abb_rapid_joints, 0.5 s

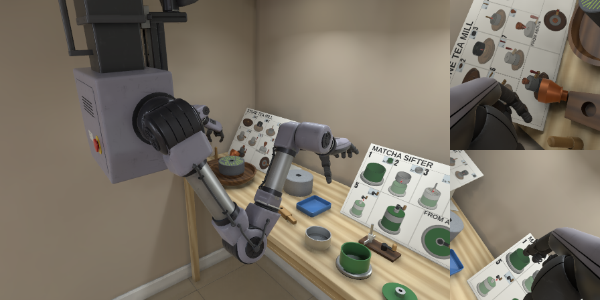R joints 18 13 129 20 -87 -10, 544 -279 288, 40 -4 -92, 86 35 36, 96, tips 15 -12 123, 26 105 124, 5 106 125, -16 106 122, -40 102 103. L joints 34 34 63 42 -59 -56, 635 571 122, 22 35 -91, -86 50 -2, 24, tips 15 -19 124, 23 -73 125, 5 -43 74, -11 -40 66, -27 -38 60. Torso joints 579. Base. Camera -211 -803 688, 51 78 -36, 83 -56 -3
T_ROB_R: MoveAbsJ [17.8,12.9,129.3,20.1,-86.6,-10.2], vmax, fine, tool0;
T_ROB_R: g_MoveTo 96.0;
T_ROB_R: Set_thumb [15.0,-12.1,123.0];
T_ROB_R: Set_index [25.9,105.5,124.4];
T_ROB_R: Set_middle [5.0,106.4,125.3];
T_ROB_R: Set_ring [-16.1,106.2,121.7];
T_ROB_R: Set_little [-39.7,102.1,103.2];
T_ROB_L: MoveAbsJ [34.4,34.1,63.4,41.9,-59.3,-55.7], vmax, fine, tool0;
T_ROB_L: g_MoveTo 24.4;
T_ROB_L: Set_thumb [15.1,-18.5,124.4];
T_ROB_L: Set_index [22.8,-72.6,125.4];
T_ROB_L: Set_middle [5.0,-43.2,74.5];
T_ROB_L: Set_ring [-11.3,-40.0,66.2];
T_ROB_L: Set_little [-27.1,-37.8,59.7];
Set_torso [578.5];
Set_base [0.0,0.0,0.0];

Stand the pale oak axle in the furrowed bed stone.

T_ROB_R: MoveAbsJ [18.0,13.0,129.2,20.1,-86.7,-10.2], vmax, fine, tool0;
T_ROB_R: Set_thumb [15.0,-12.0,123.1];
T_ROB_R: Set_index [25.9,105.4,124.4];
T_ROB_R: Set_middle [5.0,106.3,125.3];
T_ROB_R: Set_ring [-16.1,106.2,121.8];
T_ROB_R: Set_little [-39.7,102.0,103.2];
T_ROB_L: MoveAbsJ [35.6,33.3,60.5,40.1,-57.4,-57.5], vmax, fine, tool0;
T_ROB_L: g_MoveTo 25.3;
T_ROB_L: Set_thumb [15.3,-18.3,124.2];
T_ROB_L: Set_index [22.6,-74.3,125.5];
T_ROB_L: Set_middle [5.0,-43.5,74.4];
T_ROB_L: Set_ring [-11.5,-40.3,65.9];
T_ROB_L: Set_little [-27.0,-38.3,59.5];
